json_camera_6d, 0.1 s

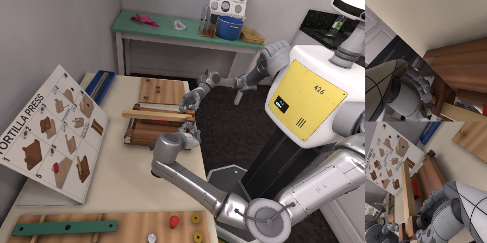R 33 -54 884, -6 75 -66, -91 23 35, 35, tips 14 25 134, 26 75 136, 7 76 135, -11 44 71. L 29 22 806, 10 -65 75, -63 -63 -46, 16, tips 16 -35 134, 25 -67 135, 7 -68 135, -12 -47 60. Base. Camera 663, 15 -72 -68
{"right": {"position": [0.033, -0.054, 0.884], "rotation": [-0.409, -0.623, -0.667, -0.910, 0.228, 0.345], "gripper": 0.035, "thumb": [0.014, 0.025, 0.134], "index": [0.026, 0.075, 0.136], "middle": [0.007, 0.076, 0.135], "ring": [-0.011, 0.044, 0.071]}, "left": {"position": [0.029, 0.022, 0.806], "rotation": [-0.771, 0.429, 0.470, -0.629, -0.627, -0.459], "gripper": 0.016, "thumb": [0.016, -0.035, 0.134], "index": [0.025, -0.067, 0.135], "middle": [0.007, -0.068, 0.135], "ring": [-0.012, -0.047, 0.060]}, "base": [0.000, 0.000, 0.000]}

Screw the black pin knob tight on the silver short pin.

{"right": {"position": [0.034, -0.052, 0.886], "rotation": [-0.103, -0.694, -0.713, -0.991, 0.008, 0.135], "gripper": 0.025, "thumb": [0.015, 0.030, 0.134], "index": [0.026, 0.069, 0.136], "middle": [0.007, 0.072, 0.135], "ring": [-0.011, 0.044, 0.071]}, "left": {"position": [0.028, 0.022, 0.807], "rotation": [-0.563, 0.570, 0.598, -0.820, -0.477, -0.316], "gripper": 0.002, "thumb": [0.013, -0.057, 0.126], "index": [0.024, -0.058, 0.132], "middle": [0.007, -0.056, 0.131], "ring": [-0.012, -0.047, 0.060]}, "base": [0.000, 0.000, 0.000]}
